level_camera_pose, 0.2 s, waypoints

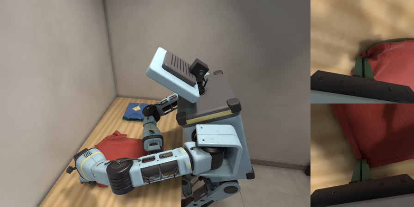R 8 856 541, 1 100 5, 14 -5 99, 3. L -346 854 531, 0 100 4, 4 -4 100, 4. Base. Camera 1650, 0 54 84, 100 -1 0
R502714385501600505514495599003 L414714383500600504504496600004 B500500500

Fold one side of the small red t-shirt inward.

R502715387501600505513495599000 L414714384500600504505496600001 B499500500
